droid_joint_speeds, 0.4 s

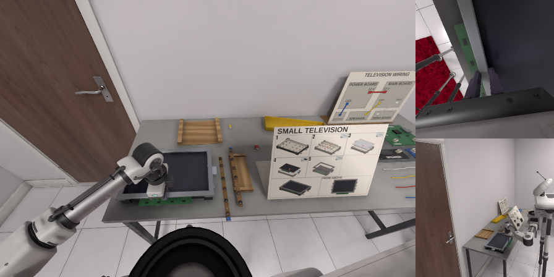R joints -84 84 93 140 -84 -93 -133, 538 73 62, -1 0 -100, 98 -22 -1, 19. Torso joints 632. Base. Camera 248 -20 625, 68 -18 -72, -25 -97 0

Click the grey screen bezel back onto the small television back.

[0.00, -0.01, 0.01, 0.02, 0.02, 0.01, -0.06, 1.00, 0.000, 0.000, 0.000, 0.000]
